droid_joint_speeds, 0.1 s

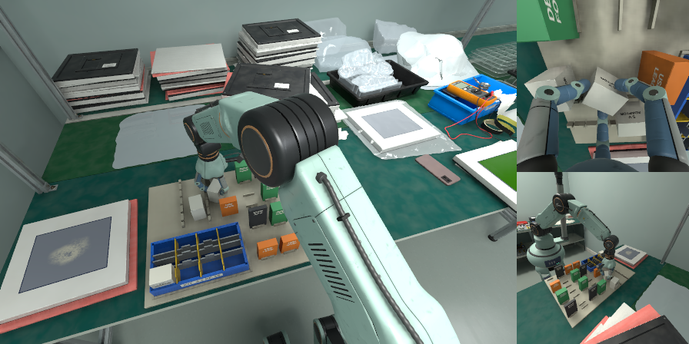R joints -19 42 73 -5 55 -126, 550 200 812, -1 -1 -100, -85 53 0, 43, tips 0 -29 146, 25 14 146, -27 15 147. Torso joints 191. Base. Camera 52 190 1437, 63 -17 -75, -26 -96 0

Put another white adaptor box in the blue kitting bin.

[0.00, -0.05, 0.00, 0.00, 0.05, 0.00, 0.80, 0.000, 0.000, 0.000, 0.000, 0.000, 0.000, 0.000, 0.000, 0.000, 0.000, 0.000, 0.000, 0.00]
